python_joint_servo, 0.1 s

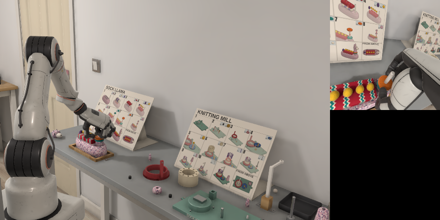R joints -26 30 101 -69 53 113, 696 170 913, 21 13 -97, 53 -85 1, 23, tips 24 36 155, 24 97 156, 9 63 92, -14 60 82, -31 58 75. Torso joints 520. Base. Camera -669 -732 1552, 89 36 -29, 39 -92 3
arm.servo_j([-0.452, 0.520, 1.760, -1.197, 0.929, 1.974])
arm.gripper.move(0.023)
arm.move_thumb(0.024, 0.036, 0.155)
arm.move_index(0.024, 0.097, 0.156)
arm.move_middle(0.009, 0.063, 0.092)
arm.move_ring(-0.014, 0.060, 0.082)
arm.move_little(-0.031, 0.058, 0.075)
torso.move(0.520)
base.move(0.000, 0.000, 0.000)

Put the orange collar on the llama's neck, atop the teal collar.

arm.servo_j([-0.452, 0.521, 1.761, -1.199, 0.927, 1.977])
arm.gripper.move(0.007)
arm.move_thumb(0.024, 0.039, 0.154)
arm.move_index(0.024, 0.095, 0.155)
arm.move_middle(0.009, 0.063, 0.094)
arm.move_ring(-0.014, 0.059, 0.084)
arm.move_little(-0.030, 0.057, 0.077)
